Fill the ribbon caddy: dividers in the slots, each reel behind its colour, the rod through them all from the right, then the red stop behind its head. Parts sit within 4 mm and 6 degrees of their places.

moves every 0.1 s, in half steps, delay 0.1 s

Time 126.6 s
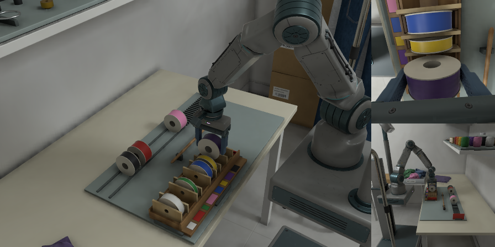C534 R519697497501600499415501552079e560572456

R500532500
R498540501
R498546501
R500544500
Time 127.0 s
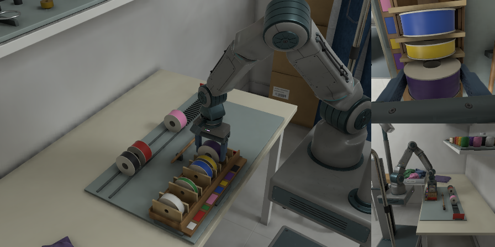C534 R519704497501600499415502553079e556575457

R502534499
R500522500
hold
hold
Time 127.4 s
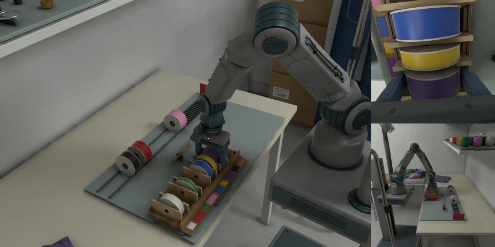C534 R519710497501600498415502553079e550578459

R500502500500500500517
hold
hold
hold
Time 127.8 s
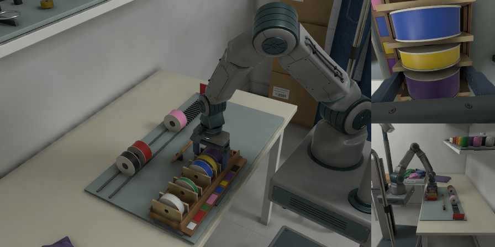C534 R519710497501600499415502553096e550579459

R500498500
R500480500
R500460503
R496436505
R488424514e541470488
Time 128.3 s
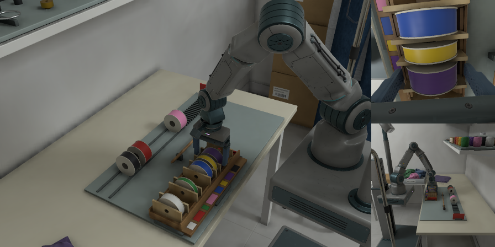C534 R519702498501600499415501553096e556574458

R470432536e518486501
R452452559500500500500e488504517
R445476580e460520530
R447490589
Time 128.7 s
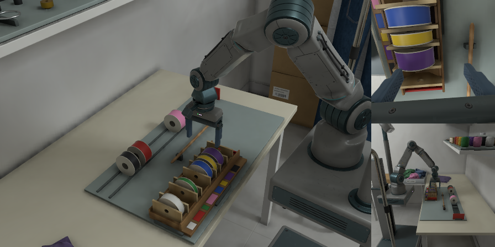C534 R511692506501600498415501552096e557573459

R452500592
R456504594
R460508596
R462508598
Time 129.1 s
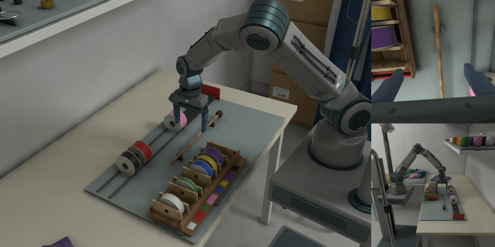C534 R500692529501600498415502553096e543582472

R463508596
R463510596e461548560
R464514591e462552559
R465518582
